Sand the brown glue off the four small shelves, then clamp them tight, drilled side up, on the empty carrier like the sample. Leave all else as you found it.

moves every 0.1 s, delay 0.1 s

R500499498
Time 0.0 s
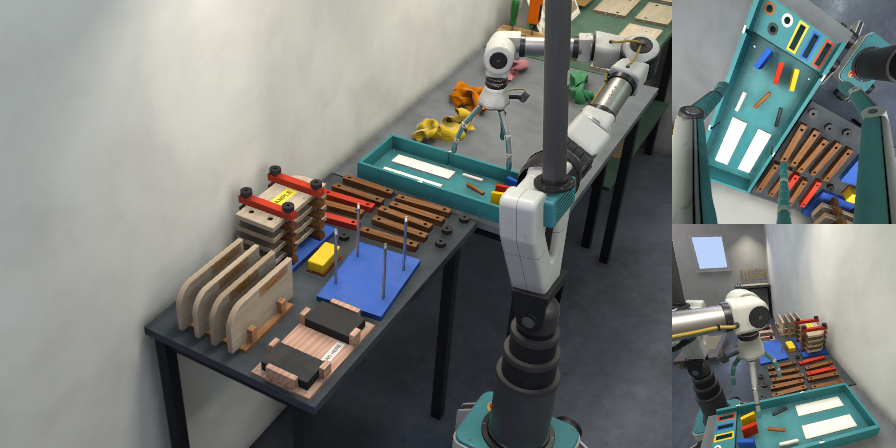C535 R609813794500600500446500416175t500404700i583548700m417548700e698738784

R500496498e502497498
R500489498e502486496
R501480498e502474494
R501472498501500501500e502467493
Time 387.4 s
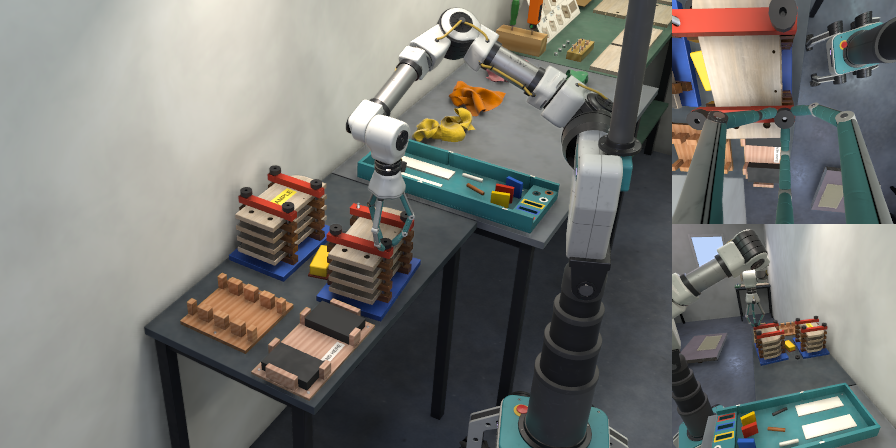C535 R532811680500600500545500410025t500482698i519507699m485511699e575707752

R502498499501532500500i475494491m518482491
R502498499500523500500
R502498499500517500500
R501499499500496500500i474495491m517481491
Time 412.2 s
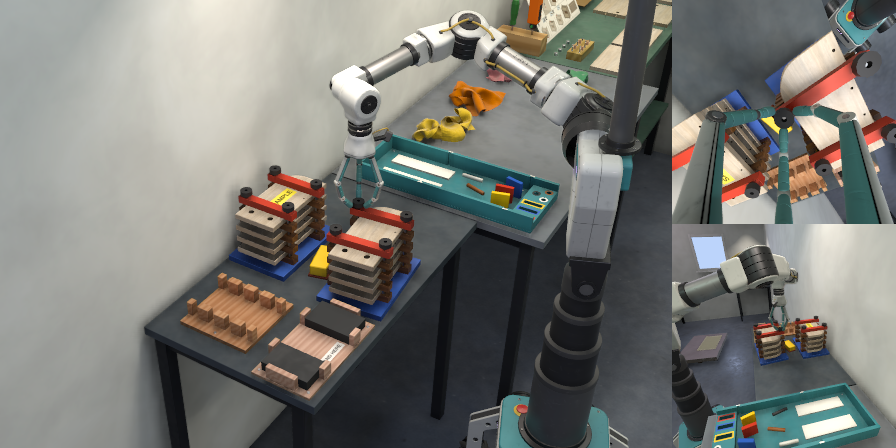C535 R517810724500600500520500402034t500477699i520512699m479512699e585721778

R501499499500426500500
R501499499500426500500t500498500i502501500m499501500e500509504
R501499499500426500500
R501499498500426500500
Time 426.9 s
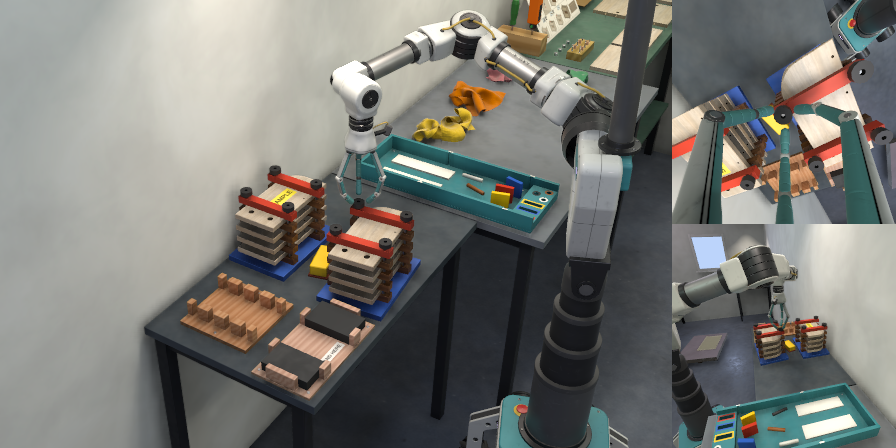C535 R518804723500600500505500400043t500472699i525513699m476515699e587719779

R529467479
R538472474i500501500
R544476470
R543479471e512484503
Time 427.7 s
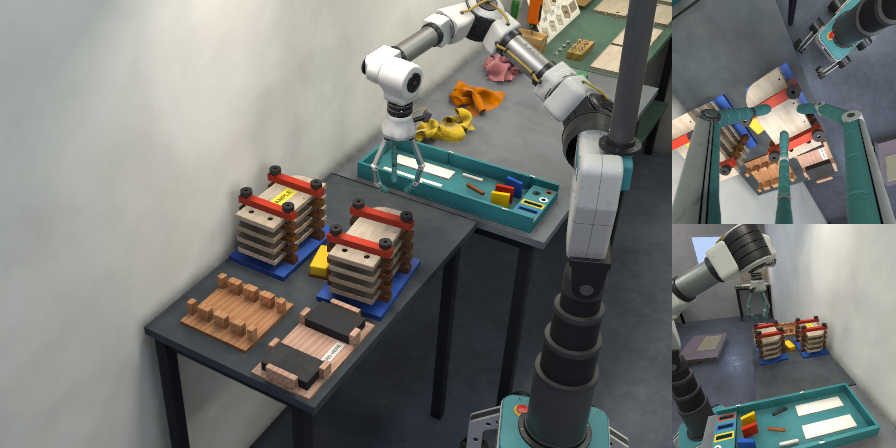C535 R540789709499600501505501400046t500470699i525515700m475515699e593708780

hold
R501499499
hold
hold
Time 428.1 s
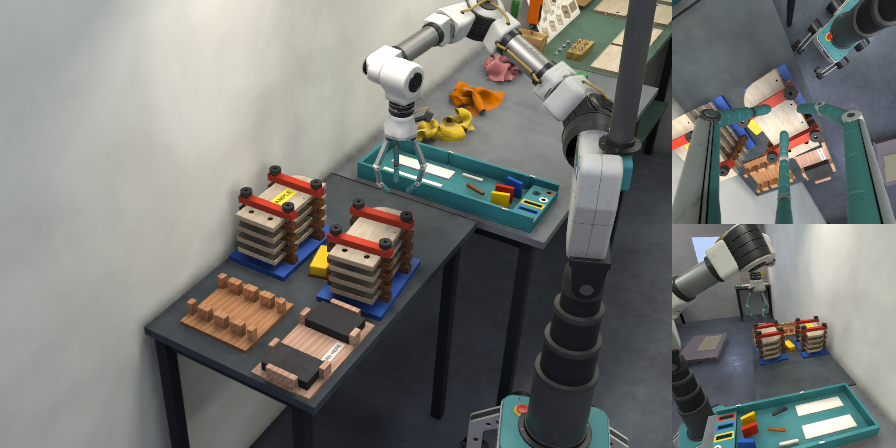C535 R540789709500600500505500400046t500470699i525515700m475515699e593708780

hold
hold
hold
hold
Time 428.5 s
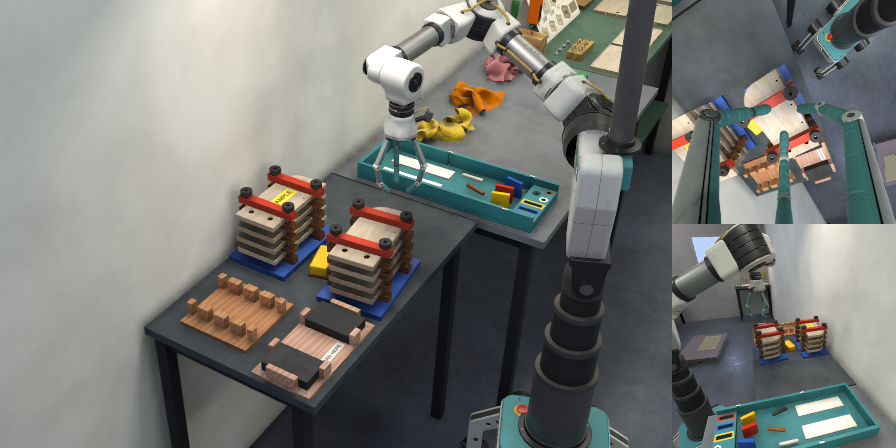C535 R540789709500600500505500400046t500470699i525515700m475515699e593708780

hold
hold
hold
hold
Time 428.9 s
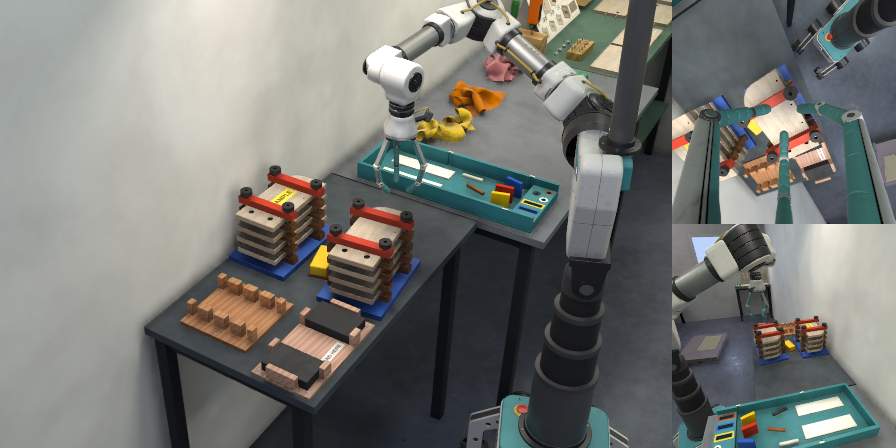C535 R540789709500600500505500400046t500470699i525515700m475515699e593708780

done
